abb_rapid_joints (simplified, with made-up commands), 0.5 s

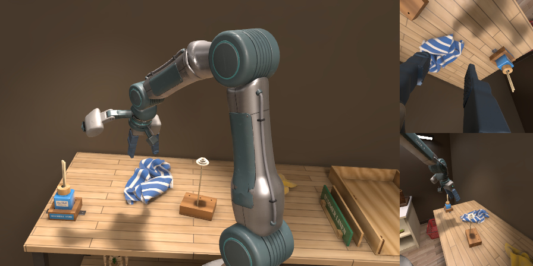R joints -40 10 115 -6 33 22, 451 328 267, 32 19 -93, -39 92 6, 62. Torso joints 261. Base. Camera -590 187 853, 90 -6 -44, -2 -100 8
MoveAbsJ [-39.5,9.9,115.1,-6.0,33.0,21.7], v10, fine, tool0;
g_MoveTo 61.6;
Set_torso [261.2];
Set_base [0.0,0.0,0.0];

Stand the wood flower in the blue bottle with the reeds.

MoveAbsJ [-24.2,2.5,122.7,2.3,33.7,0.8], v300, fine, tool0;
Set_base [0.1,-0.1,0.0];
